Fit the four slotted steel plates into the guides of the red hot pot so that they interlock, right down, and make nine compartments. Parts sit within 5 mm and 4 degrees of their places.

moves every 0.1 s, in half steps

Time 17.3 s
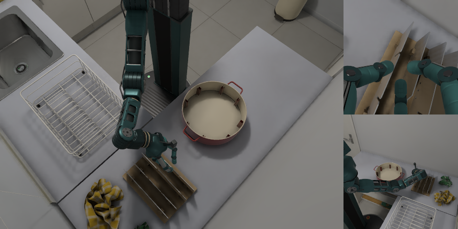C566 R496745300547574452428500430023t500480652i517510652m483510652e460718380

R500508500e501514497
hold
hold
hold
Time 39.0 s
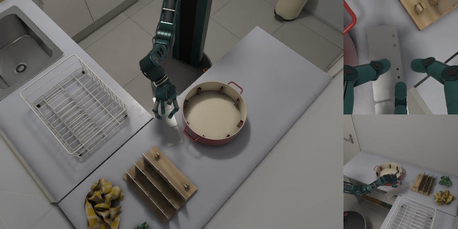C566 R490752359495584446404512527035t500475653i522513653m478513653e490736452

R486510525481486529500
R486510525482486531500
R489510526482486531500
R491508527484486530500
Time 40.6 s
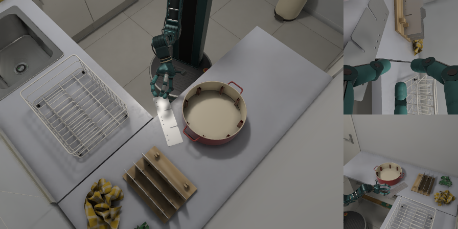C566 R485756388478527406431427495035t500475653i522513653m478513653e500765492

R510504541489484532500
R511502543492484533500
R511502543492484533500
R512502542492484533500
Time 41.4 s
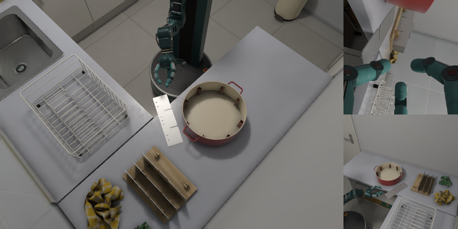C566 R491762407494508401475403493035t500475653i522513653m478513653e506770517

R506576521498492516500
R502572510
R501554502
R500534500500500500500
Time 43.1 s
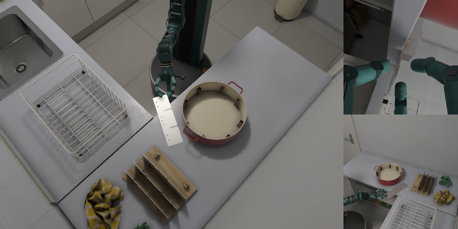C566 R491776395496507400480402494035t500475653i522513653m478513653e506770514

hold
hold
R499502492t500505500i495497500m505497500
R499502481
R498502479t500506500i495497500m505497500
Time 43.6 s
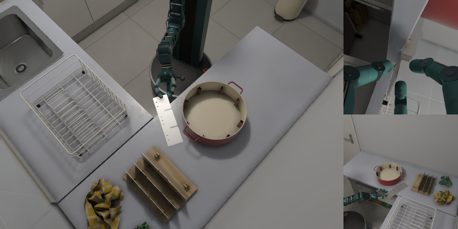C566 R491776394496507400480402494028t500478653i519511653m481511653e505770512

R498504484t500506500i495497500m505497500
R499502487t500505500i495497500m505497500
R500502494t500505500i495497500m505497500
Rt500505500i495497500m505497500
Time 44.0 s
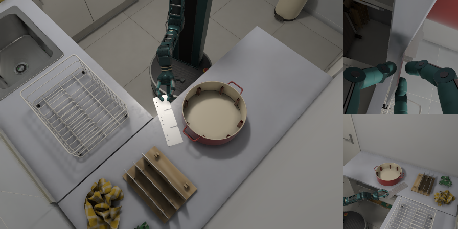C566 R490777391496507400480402494015t500484653i513508653m486508653e505770510

Rt500505500i495497500m505497500
Rt500505499i495497499m506497499
Rt500504500i494497499m506496499
Rt500500499i495497500m507496499
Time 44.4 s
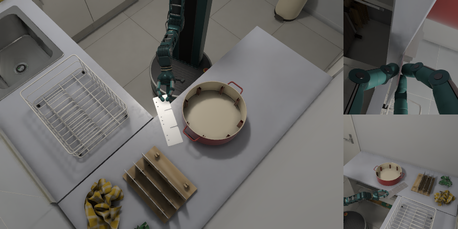C566 R490777391496507400480402494006t500488653i508504653m489506654e505770510

Rm507496499
Rt500512494i489493492m515491490
Rt500523487i477487480m526485478
Rt500530481i469482469m534480467
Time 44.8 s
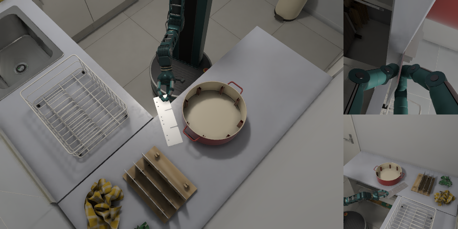C566 R490776391496507400480402494000t500490652i504502651m493504653e505770510

Ri471483471m533481469
Ri471483472
R500498500
R500496500
R499490498
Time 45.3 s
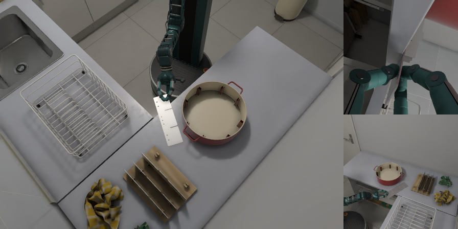C566 R490776391496507400480402494000t500490652i503502651m493504652e505770510

R499484498501500497500
R497480499503500490500
R495478498505500481500
R492478497507500474500
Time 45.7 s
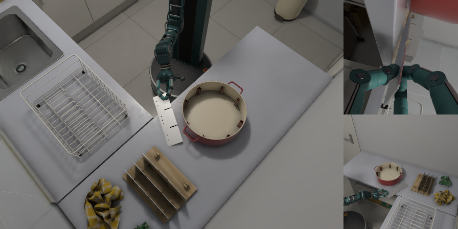C566 R490772391497511401471405491000t500490652i504502651m493504652e504769507

R492478497509500468500
R490478497510500466500
R488480498509500464500
R488482496509500464500
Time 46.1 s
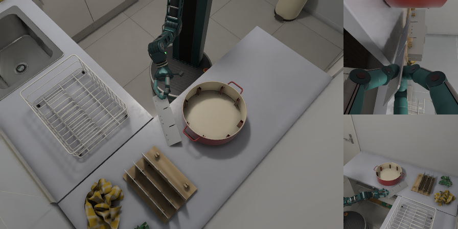C566 R487768390500519402447417484000t500490652i504502651m493504652e500768501

R488482496510500466500
R485484495510500466500
R485486495510500466500
R483486496509500464500
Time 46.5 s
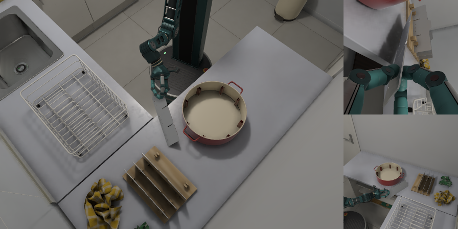C566 R485765389506525403430432478000t500490652i504502651m493504652e496766495

R483486496509500464500
R483488494510500466500
R481490495510500466500
R481492495510500466500
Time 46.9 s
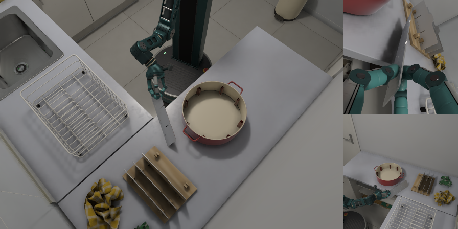C566 R481763388514531406413459473000t500490652i504502651m493504652e490763490

R481492495510500466500
R481494495509500464500
R481496495510500466500
R481496495509500468500
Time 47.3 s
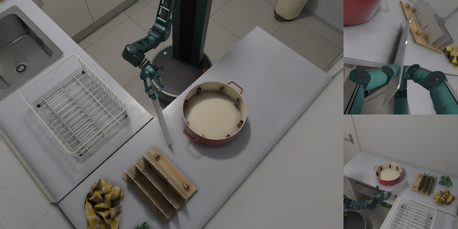C566 R477762387523534409406485471000t500490652i504502651m493504652e484760486

R481498495509500468500
R485500495508500476500
R490500497506500483500
R493500498504500488500
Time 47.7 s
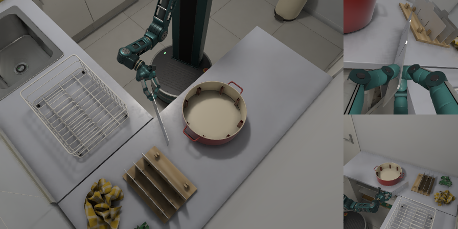C566 R474762386529534411405503470000t500490652i504502651m493504652e480758483

R496500500501500491500
R497498499500500496500
hold
hold
hold
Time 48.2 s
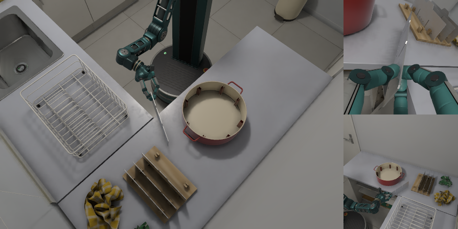C566 R474762385530534411405506470000t500490652i504502651m493504652e479757483

R500500500501500497500
R498500501
R497498499500500496500
R497498499502500493500
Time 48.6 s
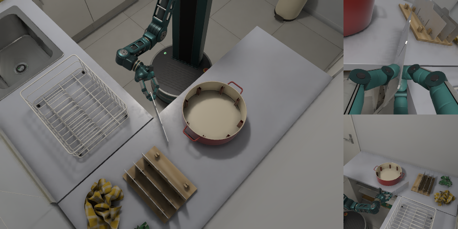C566 R473762385531534411405509470000t500490652i504502651m493504652e479757482

hold
R498500501501500497500
R498500501501500497500
hold
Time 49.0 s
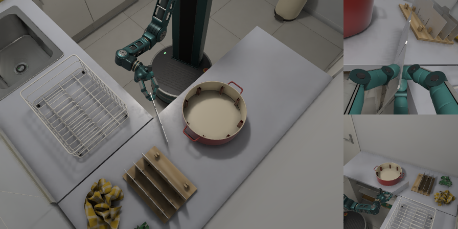C566 R473762385532534412405512471000t500490652i504502651m493504652e478756482

hold
Rt500515492i484491488m518490487
Rt500499500i499500500m501500500
Ri501500500m499500500
Rt500499500i501501500m499501500
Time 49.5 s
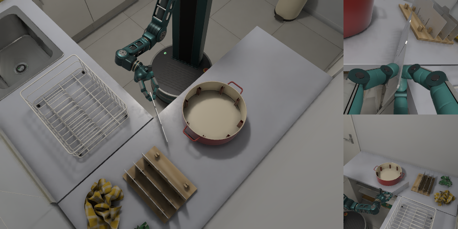C566 R473762385532534412405512471002t500488653i505503652m492505653e478756482

Rt500499499i501501499m499501499
Rt500498499i502501499m499501499
R500500500t500496499i507504500m496502499
Rt500495500i509505501m496502500
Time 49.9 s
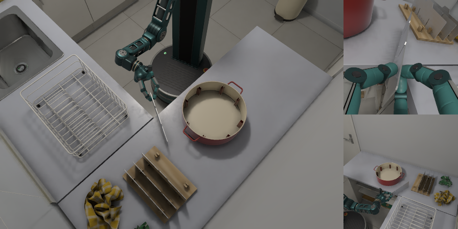C566 R473762385532534412405512471007t500485652i507504651m490506652e478756482

Rt500498500i506504501
Rt500501500i503502501
R501500497503500501500t500502500
R503500492505500502500i500500501
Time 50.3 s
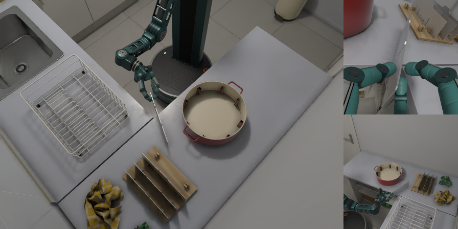C566 R473762385532534412405512471015t500484652i514508652m487508652e478756482

R505498481511500506500
R509496468519498510500
R513496463522496513500
R514496460525496514500
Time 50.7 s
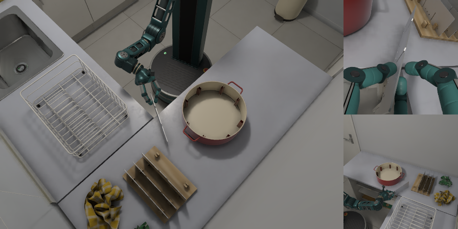C566 R475762379530547417405509470015t500484652i514508653m487508652e477752475

R514496460525498514500
R514496458525498514500
R514496458525498514500
R514496460524496512500
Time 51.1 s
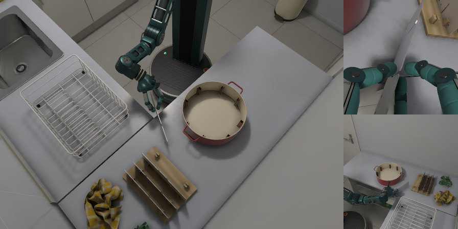C566 R478762370526565428405504470015t500484652i513508653m487508652e477741462

R514496460524496512500
R514494458525498514500
R512496465520498513500
R508498477514498507500
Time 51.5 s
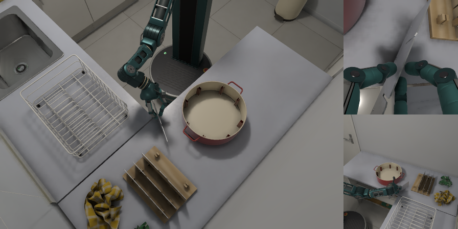C566 R481761362520579442405501468015t500484652i513508653m487508652e478727450

R504498490508500503500
hold
R500500500
hold
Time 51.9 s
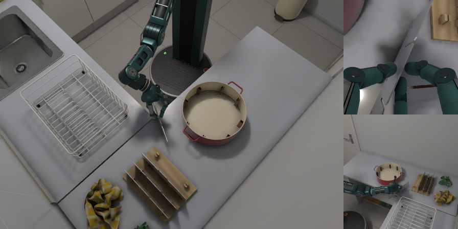C566 R481761361519581445405500468015t500484652i513508653m487508652e478723448

hold
Rt500504500i496497500m504498500
hold
Rt500504501i495497500m504497500
Rt500504501i495497500m505497500
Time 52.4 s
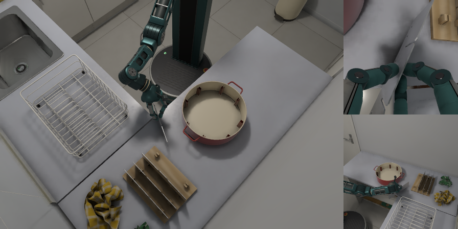C566 R481761361519581444405500468007t500488652i510506653m490506653e478723448

Rt500505500i495497500
Rt500500499i495497499m505497499
Rt500511494i487492491m513493492
Rt500522486i475486479m524486480
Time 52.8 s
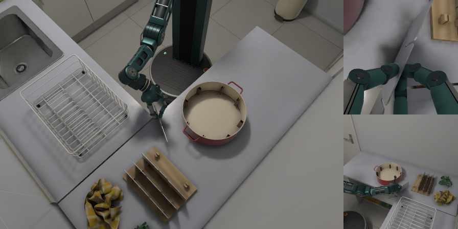C566 R481761361519581444405500468000t500489653i506504653m494504652e478723448

Rt500530480i468481468m532482469
R500498500t500528481i469482470m531482471
Ri469482471
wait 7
R501496502
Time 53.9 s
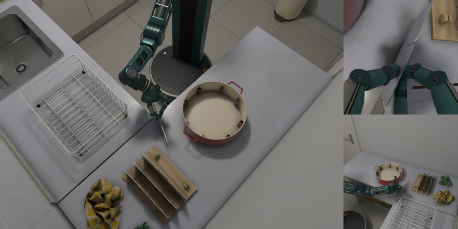C566 R481761361519581445405500468000t500491652i505503651m495503651e478723448

hold
hold
hold
R500484500
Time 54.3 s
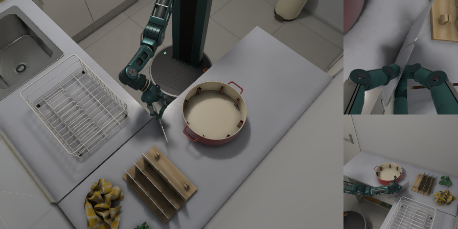C566 R481761361519581445405500468000t500491652i505503651m495503651e478723448

R500468500
R500452500
R501438502
R503422503498502501500
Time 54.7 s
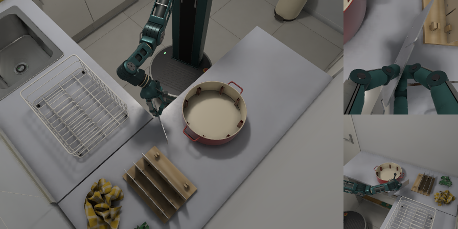C566 R481750361519581444405500468000t500491652i505503651m495503651e478721447

R512414502500508500500
R529418502500518500500
R546428501500526500500
R565454500500530500500
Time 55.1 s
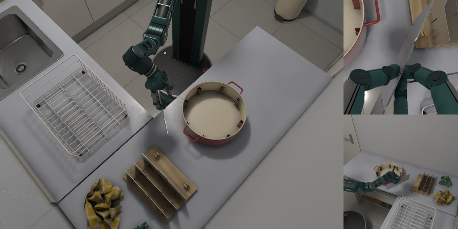C566 R488733361510581442402500483000t500491652i505503651m495503651e482720445

R577476500500532500500
R586494500499534498500
R588500500499536498500
R588504500500536500500
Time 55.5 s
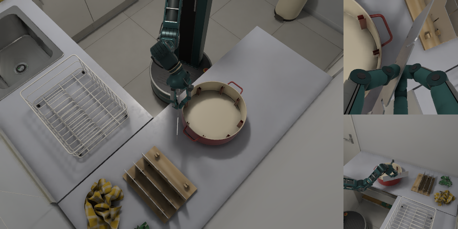C566 R507732361495581442400500509000t500491652i505503651m495503651e496728446

R591502501498534501500
R591502501497534499500
R588504500499534498500
R590502499500534500500
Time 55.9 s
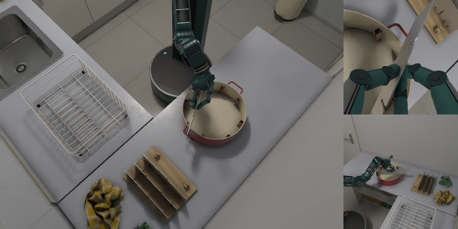C566 R526734361480581445406500535000t500491652i505503651m495503651e513731447

R590502499500534500500
R590502499498534501500
R586502500498534501500
R578500501498530501500
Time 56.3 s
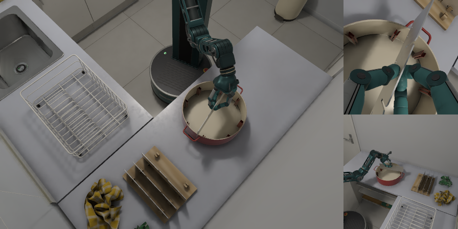C566 R545735361466581452418500558000t500491652i505503651m495503651e530728449

R565500500500526500500
R548500501500520500500
R534498499497512499500
R518498502497506499500
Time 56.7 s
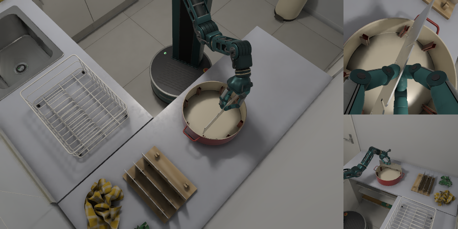C566 R555735361460581457427501568000t500491652i505503651m495503651e540722449

hold
hold
hold
hold
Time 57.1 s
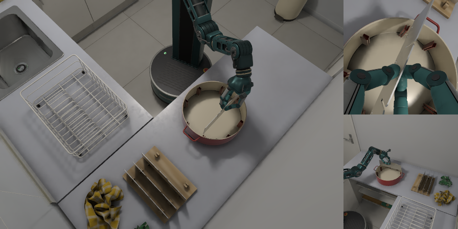C566 R555735361460581457427501568000t500491652i505503651m495503651e540722449

hold
hold
R498500501
hold
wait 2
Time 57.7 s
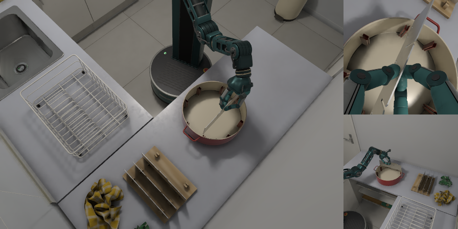C566 R555736361460581457427501568000t500491652i505503651m495503651e540722449

R501502502
R499510503
R498516501
R500516500
